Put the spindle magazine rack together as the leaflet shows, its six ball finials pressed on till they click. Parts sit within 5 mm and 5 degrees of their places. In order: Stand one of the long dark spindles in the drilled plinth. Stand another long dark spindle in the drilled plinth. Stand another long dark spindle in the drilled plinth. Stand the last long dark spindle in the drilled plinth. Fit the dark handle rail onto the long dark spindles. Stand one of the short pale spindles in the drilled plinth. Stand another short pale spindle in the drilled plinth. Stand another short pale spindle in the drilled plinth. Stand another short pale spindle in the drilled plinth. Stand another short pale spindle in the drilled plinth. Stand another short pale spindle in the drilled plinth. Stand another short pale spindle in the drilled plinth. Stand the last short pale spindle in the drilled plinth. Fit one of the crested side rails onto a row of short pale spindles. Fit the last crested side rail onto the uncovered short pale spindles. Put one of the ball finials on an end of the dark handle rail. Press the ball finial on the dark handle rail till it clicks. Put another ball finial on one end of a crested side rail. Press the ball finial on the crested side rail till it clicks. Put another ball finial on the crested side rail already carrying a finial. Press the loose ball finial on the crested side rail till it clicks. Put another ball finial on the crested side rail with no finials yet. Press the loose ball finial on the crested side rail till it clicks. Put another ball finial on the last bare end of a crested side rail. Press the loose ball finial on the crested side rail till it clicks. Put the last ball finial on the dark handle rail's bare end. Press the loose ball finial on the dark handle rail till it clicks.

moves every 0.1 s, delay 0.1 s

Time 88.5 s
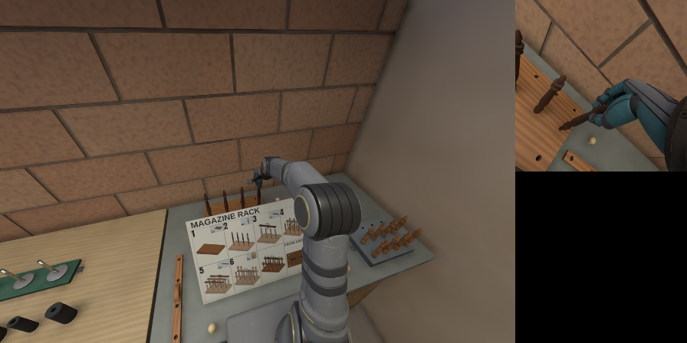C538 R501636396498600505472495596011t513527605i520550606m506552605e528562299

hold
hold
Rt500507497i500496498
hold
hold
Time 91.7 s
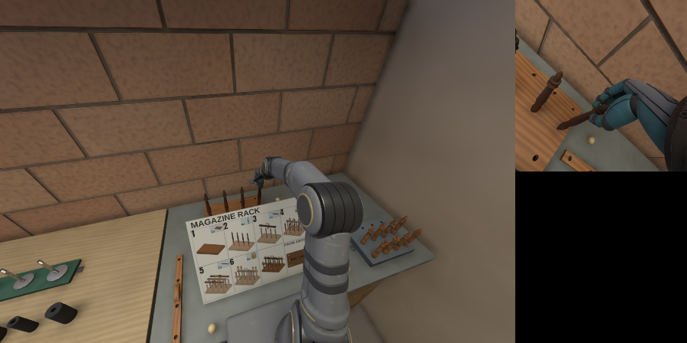C538 R502637397498600505472495596011t513527604i521550605m505552605e530563300

R499502500
R498507499
R498511497t501503499i499498499m500499499
R498514497t500499500i500500501m501500500
R498512497i500501500m500501500
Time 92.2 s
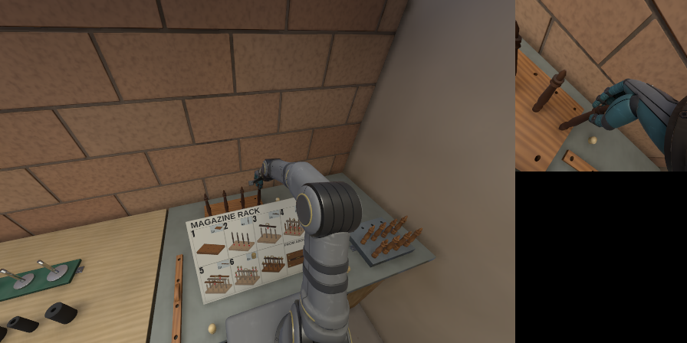C538 R502639397498600505472495596012t513527604i520550605m505552605e530563300

R499508498t500498500i500502500m500502500
Rt500498500i500502500m500503500
Rt500497500i500503500m500503500
Rt500495500i500506500m500505500
Rt500495500i500506500
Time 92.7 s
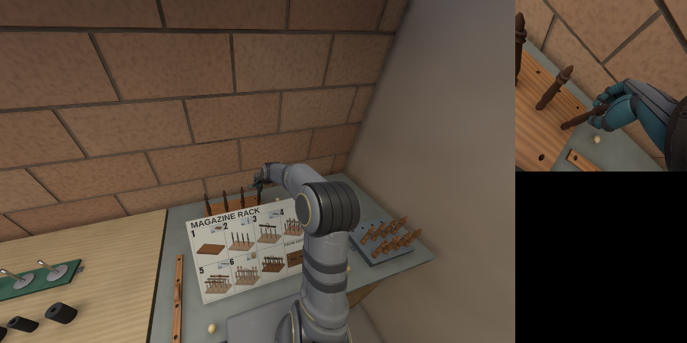C538 R501642396498600505472495596020t513523604i521555605m505556605e529563301

Rm500503500
R500498500
R500489500
R500478501t500498500i499502500m500502500
R501467501t500495500i499506500m500506500
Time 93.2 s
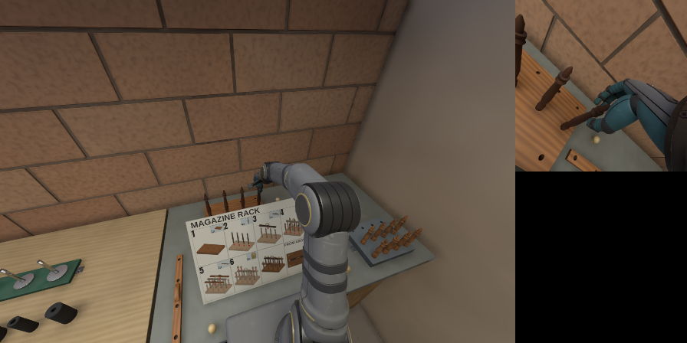C538 R501640396498600505472495596027t512519604i521559605m505559605e529563300

R503462500
R516461495
R532462490
R551472486500499500500
R563485484
